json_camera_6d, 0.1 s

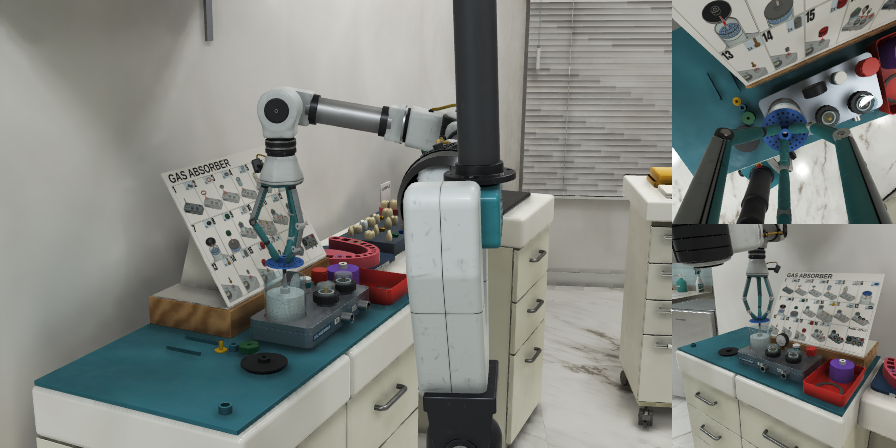R -104 63 1755, 1 97 24, 98 -5 17, 14, tips 0 -12 199, 12 8 199, -12 7 200. Base. Camera 665, -1 -97 -24
{"arm": {"position": [-0.104, 0.063, 1.755], "rotation": [-0.179, -0.239, 0.954, 0.984, -0.052, 0.171], "gripper": 0.014, "thumb": [0.000, -0.012, 0.199], "index": [0.012, 0.008, 0.199], "middle": [-0.012, 0.007, 0.200]}, "base": [0.000, 0.000, 0.000]}

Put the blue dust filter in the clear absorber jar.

{"arm": {"position": [-0.103, 0.069, 1.756], "rotation": [-0.179, -0.239, 0.954, 0.984, -0.052, 0.171], "gripper": 0.000, "thumb": [0.000, -0.004, 0.197], "index": [0.000, 0.002, 0.195], "middle": [0.001, 0.000, 0.195]}, "base": [0.000, 0.000, 0.000]}
